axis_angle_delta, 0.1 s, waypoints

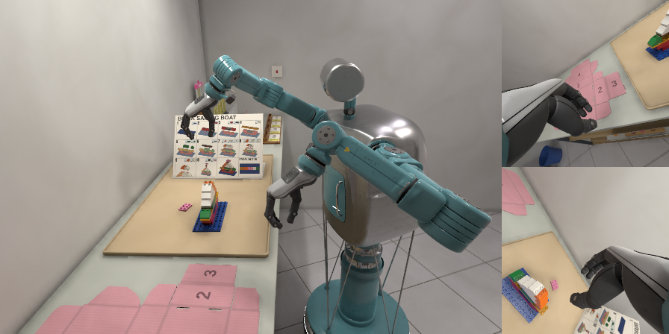R 607 -12 324, -3 -23 -97, 100 -8 -1, 44, tips 15 17 124, 21 76 125, 4 76 125. L 428 350 200, 0 0 -100, -99 -13 0, 16, tips 15 -31 124, 21 -62 125, 4 -63 126. Base. Camera 590 970 617, -13 -91 -40, -99 16 -5

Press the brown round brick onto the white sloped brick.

right position: -0.2 -2.1 2.0; rotation: 0.68 0.05 0.73 0.4; gripper: 4.4; thumb: 0.1 0.1 0.0; index: 0.0 0.0 0.0; middle: 0.0 -0.1 0.0
left position: 0.0 0.0 0.0; gripper: 1.6; thumb: 0.1 0.0 0.0; index: 0.0 0.1 0.0; middle: 0.0 0.0 0.0
base: 0.0 -0.1 0.0
